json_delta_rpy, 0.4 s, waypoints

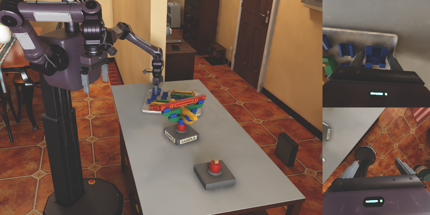R 410 -305 497, 0 0 -100, 0 -100 0, 110. L 196 664 33, -1 0 -100, -34 94 0, 69. Base. Camera 1102 -1202 977, -37 80 -46, 90 43 2

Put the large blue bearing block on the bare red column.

{"right": {"position": {"x": -0.2, "y": 0.3, "z": 0.2}, "rotation": {"roll": 0.0, "pitch": -0.1, "yaw": 0.0}}, "left": {"position": {"x": 0.5, "y": 0.2, "z": -0.8}, "rotation": {"roll": -0.4, "pitch": -0.2, "yaw": 0.0}, "grip": 0.17}}
